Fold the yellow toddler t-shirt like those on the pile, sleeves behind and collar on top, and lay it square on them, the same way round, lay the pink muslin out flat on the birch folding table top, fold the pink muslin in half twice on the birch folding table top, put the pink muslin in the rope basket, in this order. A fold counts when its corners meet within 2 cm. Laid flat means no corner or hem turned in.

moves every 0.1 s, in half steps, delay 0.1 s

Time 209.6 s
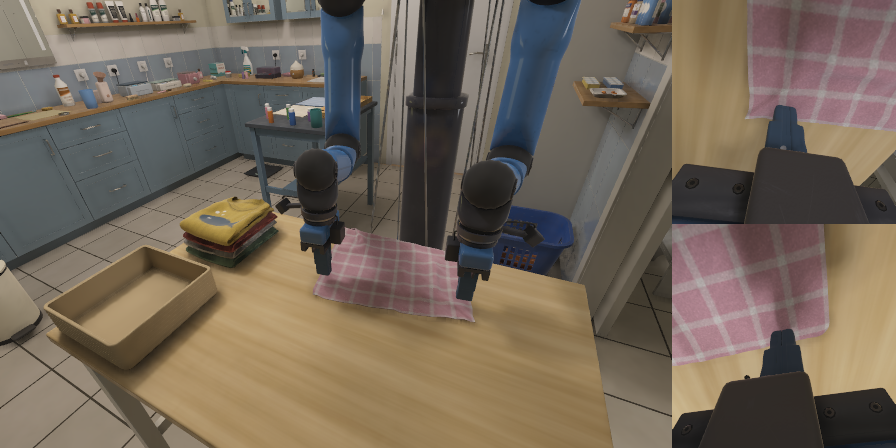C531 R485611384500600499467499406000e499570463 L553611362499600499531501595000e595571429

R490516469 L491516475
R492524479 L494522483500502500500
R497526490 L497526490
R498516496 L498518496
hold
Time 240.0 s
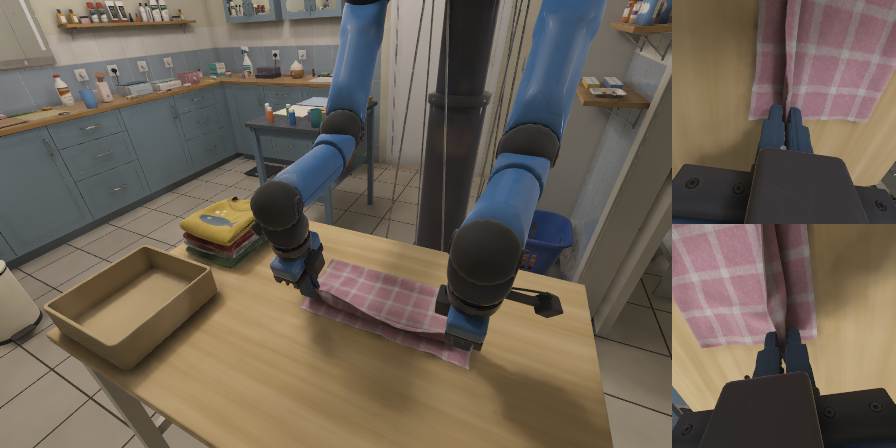C531 R479610372512597523455526414009e499549434 L544610338512597523545474585007e581550391

hold
hold
R500502498 L500502498
R500504496 L498504496
R499506494 L497506494
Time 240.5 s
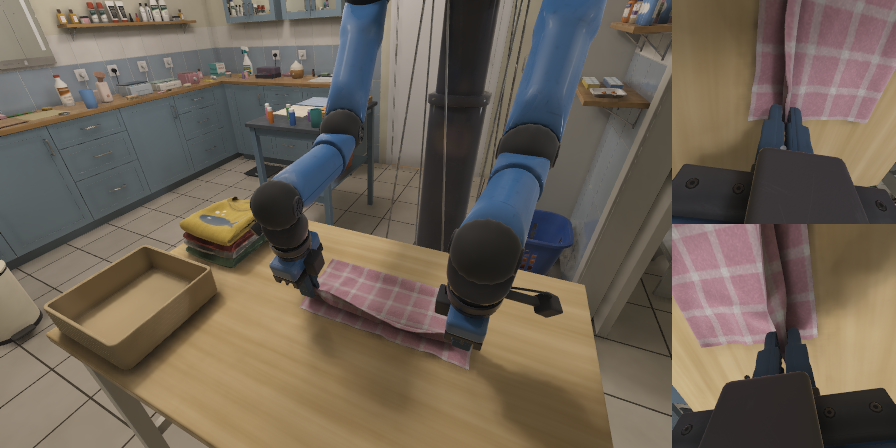C531 R479610372512597523455526414009e499549434 L544610338512597523545474585007e581550391

R497508494 L497508492
R497508494 L497508490
R497508494 L495508491
R499508494 L497508494
R498506496 L498504496
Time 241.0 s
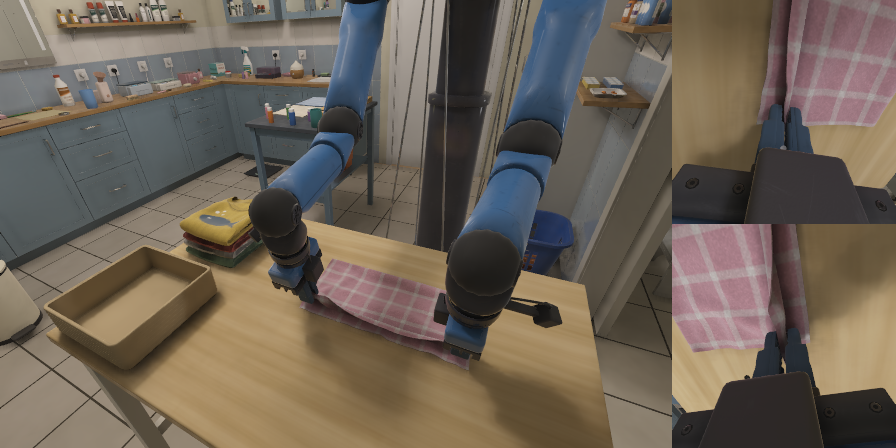C531 R479613370512597523455526414009e498547431 L543613336512597523545474585007e580547389

L498502496
hold
hold
hold
R500498500498500502517 L500498500498500500519
R498498498
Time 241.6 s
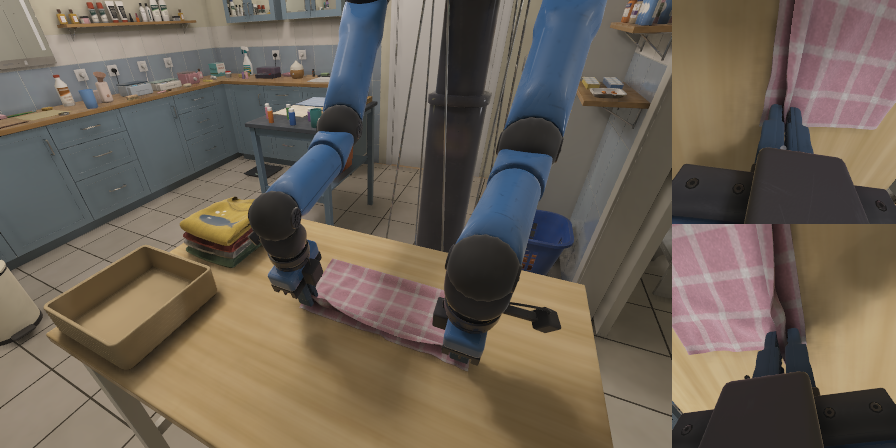C531 R478614369512597523455526414009e498546431 L542614335512597523545475585007e579546388

R500498498496500502500 L500498500496500502500
R500498498496500502500 L500500498496500504500
R500500500496500502500 L500500498496500502500
R498500500496500502500 L498498498496500502500
R498500500498500502500
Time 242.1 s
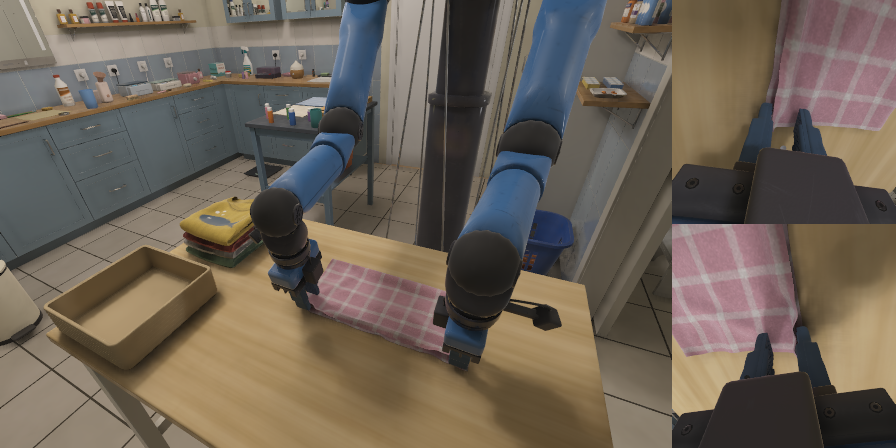C531 R478613369510598519455522414026e498548432 L542613334510598519546478586026e580548389

hold
hold
R499498494496500502500 L498500496498500502500
R495498487494500503500 L495498489494500503500
R492498485489500505500 L492496485489500507500
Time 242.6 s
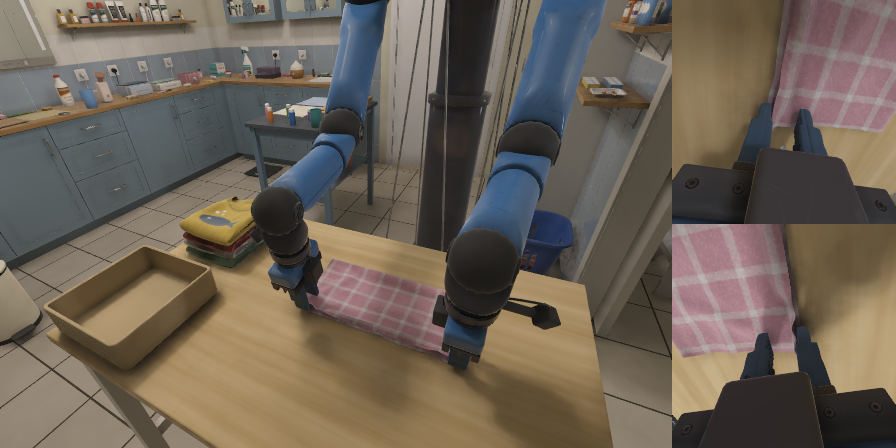C531 R478613368509598517455520413026e499548433 L542613334509598518546480587026e580548390

R490494483487500509500 L492494483485500508500
R491486487485500508500 L493486487485500508500
R497478492487500507500 L495480491487500507500
R500478498489500505500 L498478500489500505500
R502480502491500505500 L500478504491500505500
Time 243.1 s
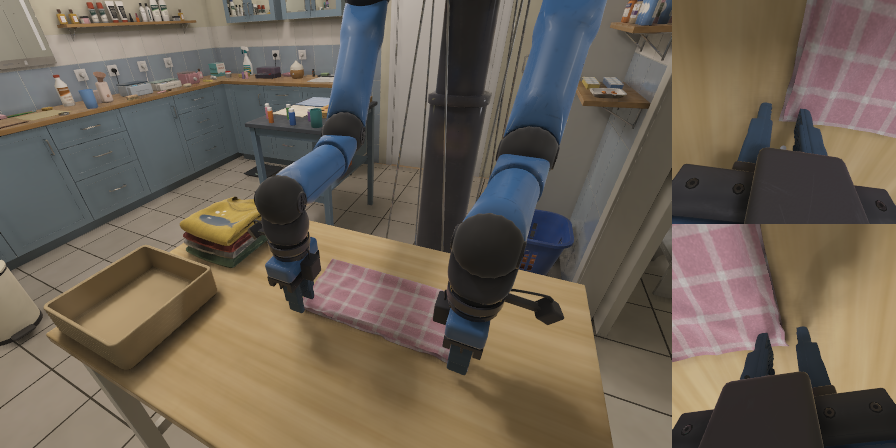C531 R476610364503600506454507412026e500551436 L540611330503600506547494588026e583552393

R504484504494500503500 L501484506494500503500
R504488504496500504500 L501488508496500502500
R502494502498500502500 L499494506498500502500
R502498502
L500500500
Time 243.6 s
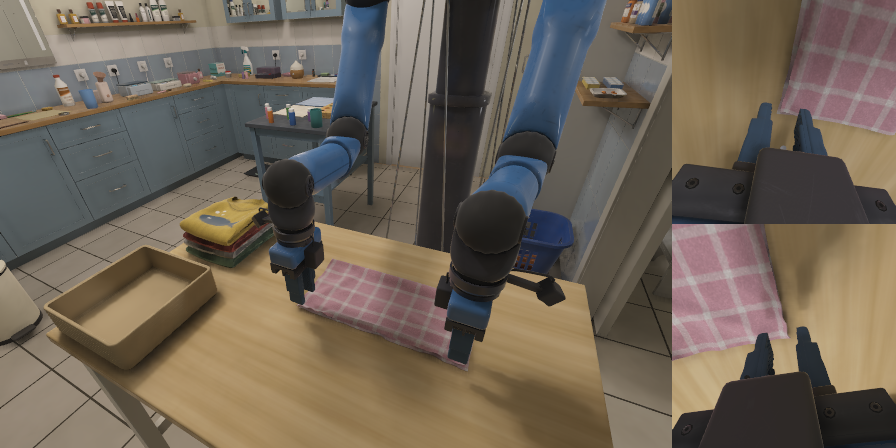C531 R476607365500600500454500411026e502555440 L540607331500600500547500588026e585555397

hold
R500498500500500500474 L502498502500500500474
R504500504 L503500510
R509502511 L506500519
R514502518 L508500531
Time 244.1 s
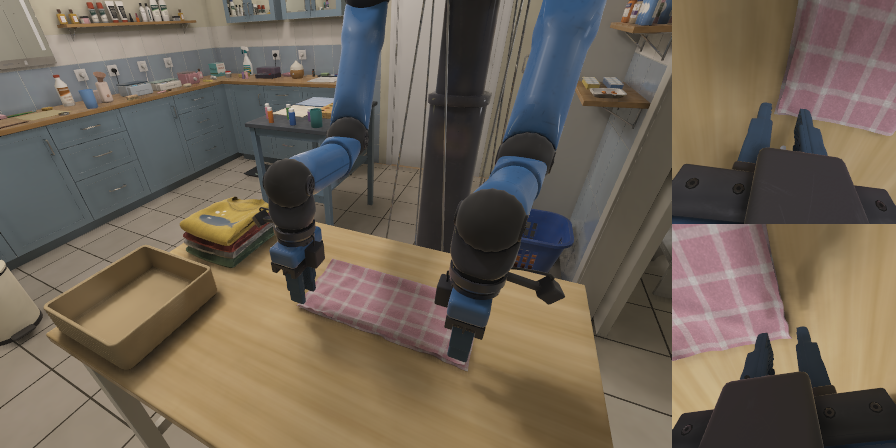C531 R477607366500600500453500411026e502555441 L540607333500600500547500588026e585556398

R518504522 L509500539
R517504524 L511502544
R517504524 L511502544
R514502518 L510500535
R511502513 L507500525
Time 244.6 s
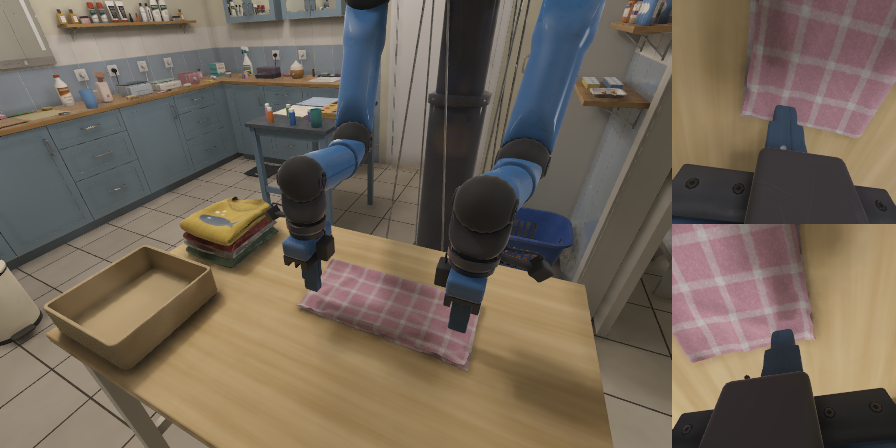C531 R481608372500600500454500411000e505559447 L543607344500600500547500588000e589561407

R507502507
hold
L500500500
hold
L500500502
R502500504 L501502506
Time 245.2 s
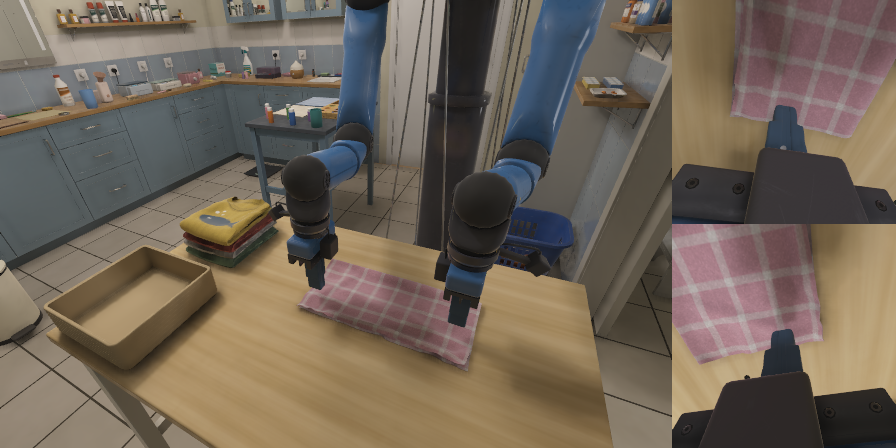C531 R483608373500600500453500411000e506560448 L544607346500600500547500588000e591563409

R503504506 L505506513
R505510511 L506510517
R505512513 L506514519
R505514511 L506516517
R503518508 L504518515
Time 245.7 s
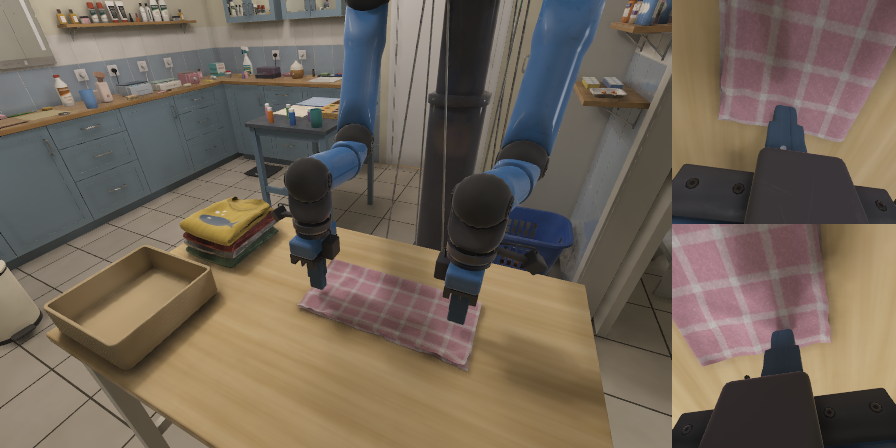C531 R483610375500600500453500411000e506562451 L545609349500600500547500588000e592564412

R503520506 L505522511
R502520502 L503524508
R500518500 L502520504
R500512502 L500514502
R500506502
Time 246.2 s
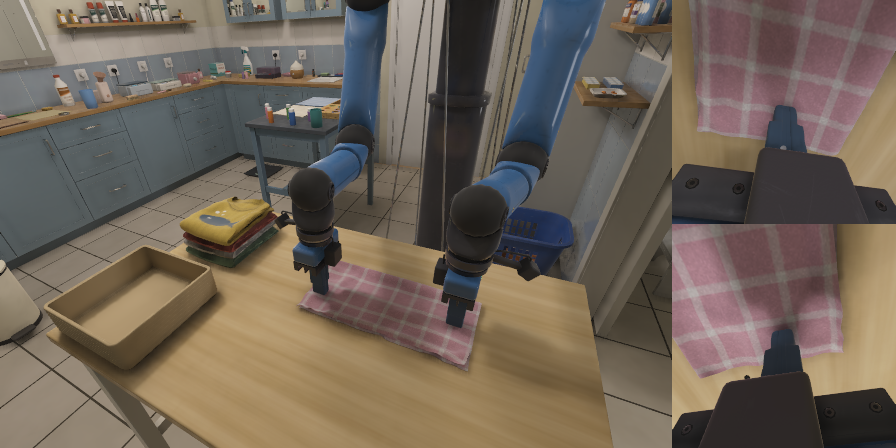C531 R484615376500600500454500411000e507562452 L546615352500600500547500588000e594566415

L500502500
hold
hold
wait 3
L502502502500498500500
R500502498500496500500 L503502506500496500500
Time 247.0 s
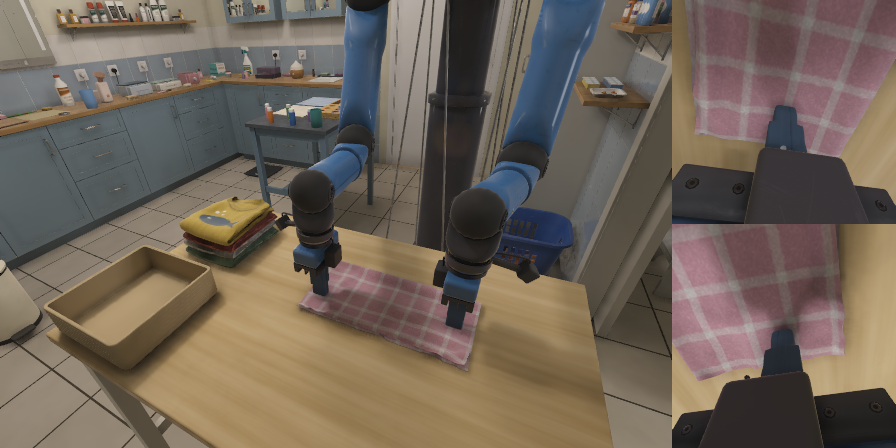C531 R484616376500600500454500411000e507563452 L546616352500600500547500588000e594566415

R499502494500490500500 L507500513500492500500
R497500490500486500500 L508500521500486500500
R498500486500484500500 L509502525500482500500
R498502484500482500500 L509502529500480500500
R498502484500480500500 L510502531502480500500
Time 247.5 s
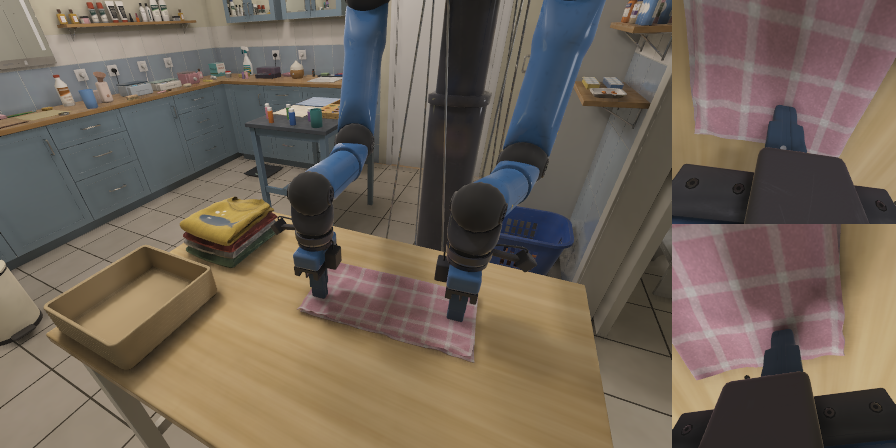C531 R484616374500600500464500407000e507562451 L548616357499600499536501593000e597567418

R498500484498478500500 L510502531502480500500
R500500484498478500500 L508500531502480500500
R502502484500480500500 L506500531502480500500
R502502486500482500500 L507502529500482500500
R501500490500488500500 L504502519500488500500
